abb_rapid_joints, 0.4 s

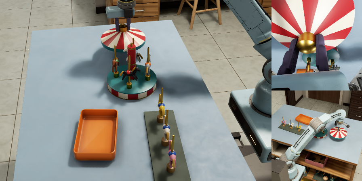R joints 44 40 24 70 -42 88 -139, 574 -305 944, -1 1 -100, -100 -5 1, 32. Torso joints 389. Camera 749 939 1622, -13 -77 -62, -99 17 0
MoveAbsJ [43.7,39.6,24.2,69.8,-41.5,88.4,-139.1], vmax, fine, tool0;
g_MoveTo 32.2;
Set_torso [388.6];

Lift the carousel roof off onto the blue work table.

MoveAbsJ [45.0,42.2,23.5,75.7,-38.9,77.7,-132.1], vmax, fine, tool0;
g_MoveTo 22.5;
